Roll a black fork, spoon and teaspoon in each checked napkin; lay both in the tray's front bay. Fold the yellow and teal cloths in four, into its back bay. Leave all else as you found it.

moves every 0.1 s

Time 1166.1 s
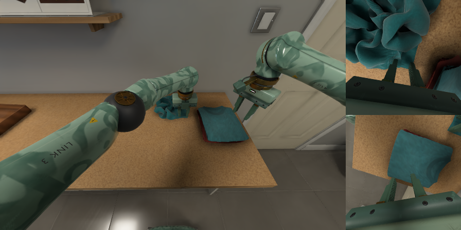C545 R565578329500600500442500581037e618540282 L514610357500600500600500502029e473544298 E500546

L500503499
L500503499500501500496
hold
L501502499500500499495
hold
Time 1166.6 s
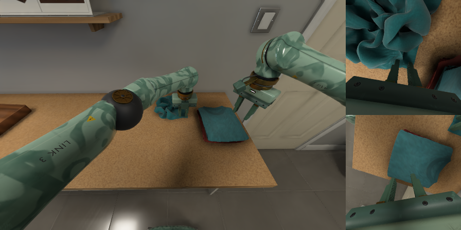C545 R565578329500600500442500581037e618540282 L513610357500600500600500502020e472543298 E500546

L501503499500500499496
hold
L502502499500500499495
hold
L501502499499500499497
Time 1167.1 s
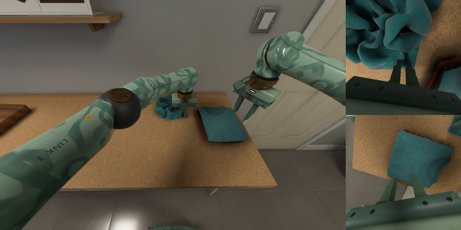C545 R565578329500600500442500581037e618540282 L513610357500600501600500502012e470542299 E500546

hold
L501502499500500500497
hold
hold
L501503499
L501503499500500499497
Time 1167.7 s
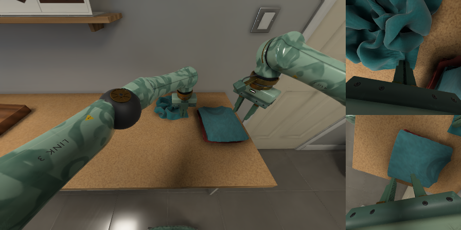C545 R565578329500600500442500581037e618540282 L513610357500600500600500502003e471543299 E500546

L501502499
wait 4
L501503499
hold
hold
L501502499
hold
hold
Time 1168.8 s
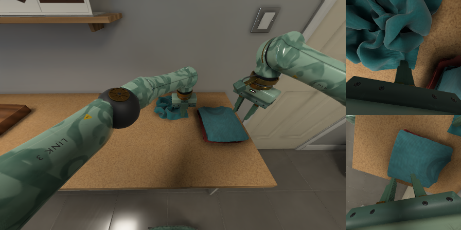C545 R565578329500600500442500581037e618540282 L513610357500600501600500502000e470542299 E500546

L500496499500500500510
L500493499499500500516
L500491499
L501490498499500500530
L500490498
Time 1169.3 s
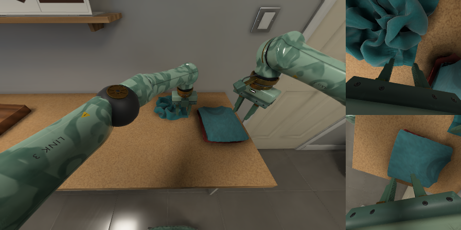C545 R565578329500600500442500581037e618540281 L513606356500600499600500502045e470541299 E500546

L501491498
L500494499
hold
hold
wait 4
L500504499
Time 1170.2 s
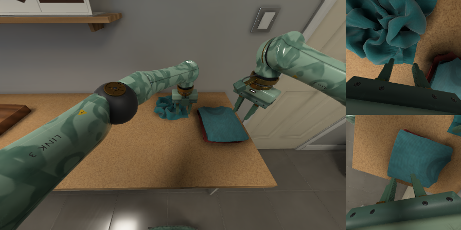C545 R565578329500600500442500581037e618540281 L513604356500600499600500502046e469539299 E500546

L500508499501500500500
L500510500
L500509500
hold
L500501500
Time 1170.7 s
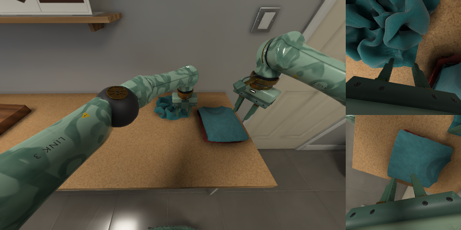C545 R565578329500600500442500581037e618540281 L513608356500600500600500502046e469541299 E500546

hold
hold
L500500499
L500501499
L500502499
L500503500
